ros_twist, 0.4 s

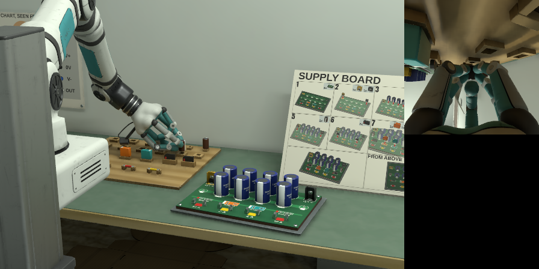R 732 -8 50, 24 -72 -65, 73 -31 61, 19, tips 0 -18 146, 18 -6 146, 9 10 148, 13 -17 93, -13 -5 148. Base. Camera -863 -683 607, 89 34 -30, 35 -94 -1

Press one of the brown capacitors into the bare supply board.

twist: {linear: {x: 0.003, y: 0.001, z: -0.016}, angular: {x: 0.00, y: 0.00, z: 0.01}}
gripper: {position: 0.005}
thumb: {thumb_x: 0.000, thumb_y: 0.000, thumb_z: 0.000}
index: {index_x: 0.000, index_y: 0.000, index_z: 0.000}
middle: {middle_x: 0.000, middle_y: 0.000, middle_z: 0.000}
ring: {ring_x: 0.000, ring_y: 0.000, ring_z: 0.000}
little: {little_x: 0.000, little_y: 0.000, little_z: 0.000}
cmd_vel: {linear: {x: 0.000, y: 0.000}, angular: {z: 0.000}}
